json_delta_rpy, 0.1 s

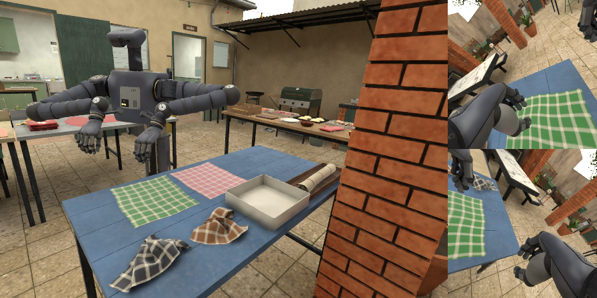R 401 8 175, 7 2 -100, 97 24 7, 22, tips 15 28 124, 21 65 125, 4 66 125, -12 67 122, -28 68 109. L 402 257 172, 7 -1 -100, -98 17 -7, 23, tips 15 -28 125, 21 -66 125, 4 -66 125, -13 -66 121, -28 -68 109. Base. Camera 1172 797 529, -92 -23 -32, -26 96 4

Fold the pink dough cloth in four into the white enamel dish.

{"base": {"forward": 3.2, "left": 0.1, "turn_left": 3.7}}
